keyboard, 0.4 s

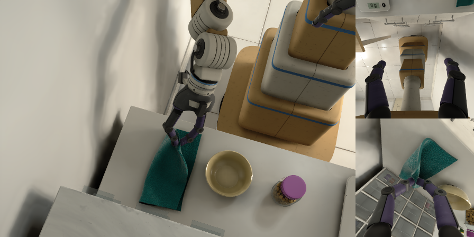R -8 820 265, -31 79 -52, 89 44 13, 0, tips 0 -8 146, 0 8 146. L 326 583 398, 0 100 0, -95 0 30, 126, tips 0 75 146, 0 -74 147. Camera 1700, -1 93 36, 100 1 0

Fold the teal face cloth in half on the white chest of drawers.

R> d21 f34 w14 k1 q8 j5
